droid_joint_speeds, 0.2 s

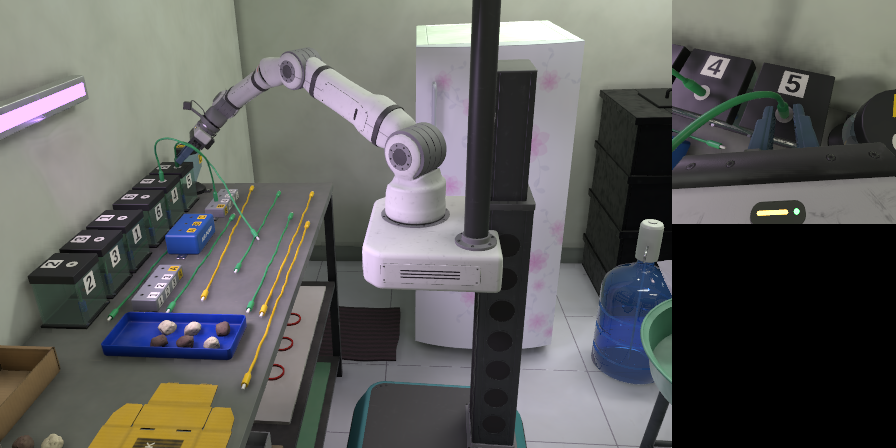R joints 34 61 56 55 48 -89, 802 -340 956, 67 28 -69, 38 -93 -1, 21. Torso joints 518. Base. Camera 7 1367 1518, 17 -90 -41, -99 -16 -5

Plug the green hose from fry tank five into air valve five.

[0.02, -0.35, 0.45, -0.22, -0.18, 0.15, 0.81, 0.000, 0.000, 0.000, 0.00]
